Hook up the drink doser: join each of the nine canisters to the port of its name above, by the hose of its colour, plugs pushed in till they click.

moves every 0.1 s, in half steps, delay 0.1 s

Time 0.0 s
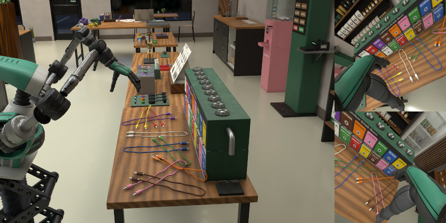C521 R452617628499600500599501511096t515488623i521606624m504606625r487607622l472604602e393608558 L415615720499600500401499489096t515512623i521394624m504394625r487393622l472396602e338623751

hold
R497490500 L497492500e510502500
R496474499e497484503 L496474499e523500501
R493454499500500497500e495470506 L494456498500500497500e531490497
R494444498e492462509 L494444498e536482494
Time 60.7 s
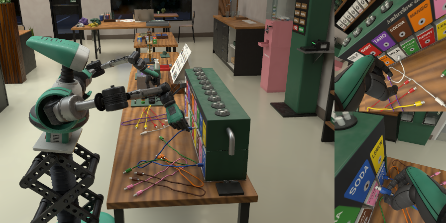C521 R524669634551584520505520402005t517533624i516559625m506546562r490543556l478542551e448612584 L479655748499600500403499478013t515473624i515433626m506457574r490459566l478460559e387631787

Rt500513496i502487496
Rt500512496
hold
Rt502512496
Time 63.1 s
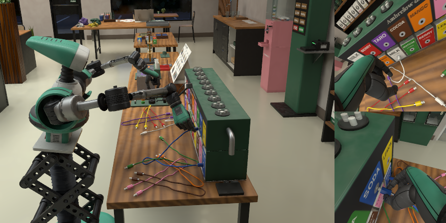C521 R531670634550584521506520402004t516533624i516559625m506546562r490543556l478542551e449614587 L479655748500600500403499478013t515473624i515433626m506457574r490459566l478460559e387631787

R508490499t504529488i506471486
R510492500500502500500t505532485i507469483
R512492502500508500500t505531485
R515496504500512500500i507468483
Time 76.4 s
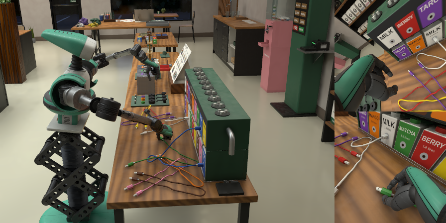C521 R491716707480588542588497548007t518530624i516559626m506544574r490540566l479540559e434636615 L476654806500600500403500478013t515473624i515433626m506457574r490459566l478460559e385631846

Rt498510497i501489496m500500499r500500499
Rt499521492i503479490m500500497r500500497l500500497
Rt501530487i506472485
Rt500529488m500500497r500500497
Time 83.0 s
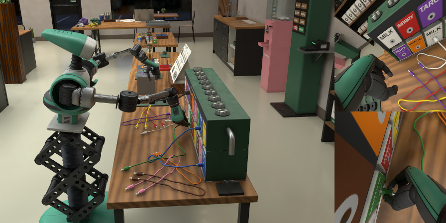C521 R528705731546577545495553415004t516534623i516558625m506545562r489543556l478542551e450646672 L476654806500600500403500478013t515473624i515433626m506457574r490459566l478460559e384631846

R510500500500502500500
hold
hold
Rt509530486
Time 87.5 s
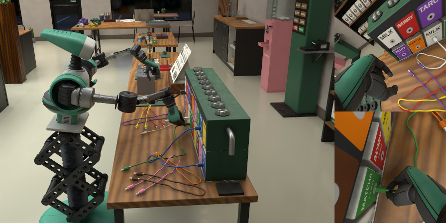C521 R524705732552575542493552415000t512543623i516557627m506545563r490543556l478542551e450647670 L476654806500600500403500478013t515473624i515433626m506457574r490459566l478460559e384631846

R528494495
R527492496
R527490499
R527490502
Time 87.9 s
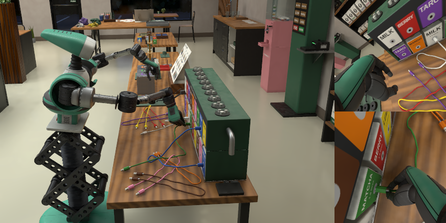C521 R524705732552575542493552415000t512543623i516557627m506545563r490543556l478542551e450646670 L476654806500600500403500478013t515473624i515433626m506457574r490459566l478460559e384631846

R527492502
R527496499
hold
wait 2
R510500498
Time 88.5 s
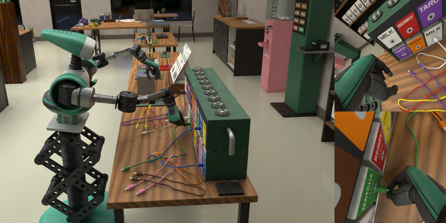C521 R524705733552575542493552415000t511544623i515558627m506545563r490543556l478542551e450646670 L476654806500600500403500478013t515473624i515433626m506457574r490459566l478460559e384631846

R497504497
hold
R504498498
R512494502
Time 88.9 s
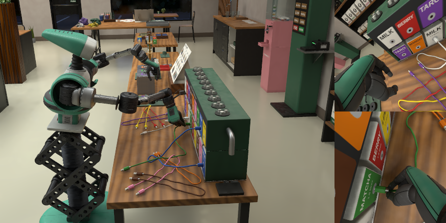C521 R523706732553574542493553415000t512543623i516555627m506545563r490543556l478542551e450647668 L477655806499600500403499478013t515473624i515433626m506457574r490459566l478460559e385631846

R517492504
R522490508
R526490506
R527492505
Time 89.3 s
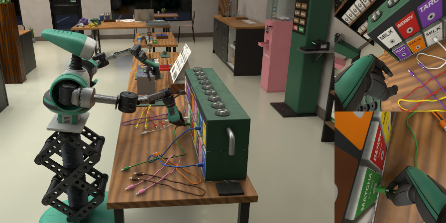C521 R524705733552575541493552415000t511544623i516556627m506545563r490543556l478542551e450647671 L476654806500600500403500478013t515473624i515433626m506457574r490459566l478460559e384631846

R529494503
R528496500
R528494497
R525490498
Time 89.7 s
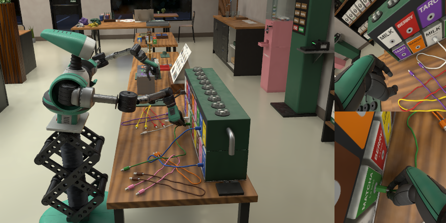C521 R525705733552575542493552415000t511544623i516557627m506545563r490543556l478542551e450647671 L476654806500600500403500478013t515473624i515433626m506457574r490459566l478460559e384631846

R523486498
R523484501
hold
R523486501
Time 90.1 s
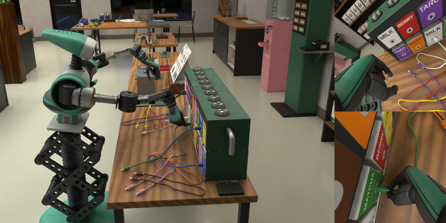C521 R525705733552575541492552415000t510545622i516557627m506545563r490543556l478542551e450646672 L476654806500600500403500478013t515473624i515433626m506457574r490459566l478460559e384631846

R523488501
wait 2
R508494499500500497500t507517492i506471487m500500501r500500501
R498496499500500500500t506504498i503486494m500498503r500498503l500500502
R496496499t505488501i500503498m500498509r500499505l501497505
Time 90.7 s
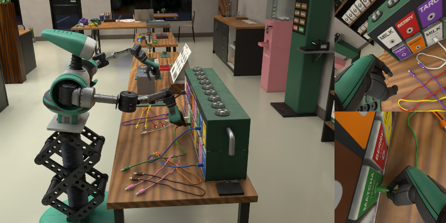C521 R525706733552575541492552415000t511544623i516556627m506545564r490543557l478542551e450647671 L477654806500600500403500478013t515473624i515433626m506457574r490459566l478460559e384631846

R494492498t504483502i499510499m500499506r500498506l501497507
R495484493t504482502i499512499m500500504
R495478488500500500500t501489501i499510499m500500502r500500502l500500504
R491472482t500497500i500504500m500500502r500500502l500500502
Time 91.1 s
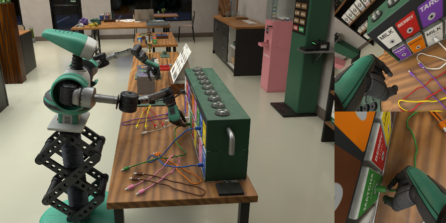C521 R524703732552575542492552415014t516526624i515567625m507543570r490541563l479539558e450646669 L477655806500600500403499478013t515473624i515433626m506457574r490459566l478460559e385631846

R488468480i500500501m500500502r500500502
R479464485i500498501m500500502
R470460493m500500502r500500502
R456452497m500500502
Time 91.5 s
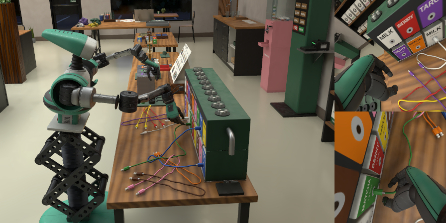C521 R520696729551575542492552415014t515526624i515568626m507543573r490541565l479539559e451643662 L477655806499600500403499478013t515473624i515433626m506457574r490459566l478460559e384631846

R443448497
R433452496
R431458495
R436470496
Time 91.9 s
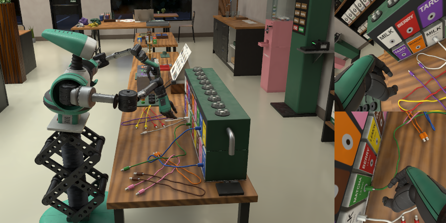C521 R507687728552575542492552415014t515527624i515567626m507543574r490541566l479539559e451640655 L477655806499600499403499478013t515473624i515433626m506457574r490459566l478460559e384631846

R444482498
R467492499
R487496500
R498500499
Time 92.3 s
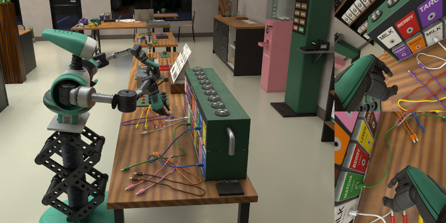C521 R500684728551575541492552415014t515527624i515567626m507543574r490541566l479539559e450639653 L477655806500600500403499478013t515473624i515433626m506457574r490459566l478460559e384631846

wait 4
Lt500504502i500494501
Lt499515503i499482502
Lt500529501i500469500
Lt500533498i500468497
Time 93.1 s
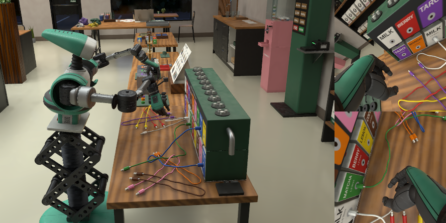C521 R500684728551575541492552415014t515527624i515567626m507543574r490541566l479539559e450639653 L477655806500600500403499478028t515482626i514422628m506457574r490459566l478460559e384631846

Lt501525496i501478496
hold
hold
hold
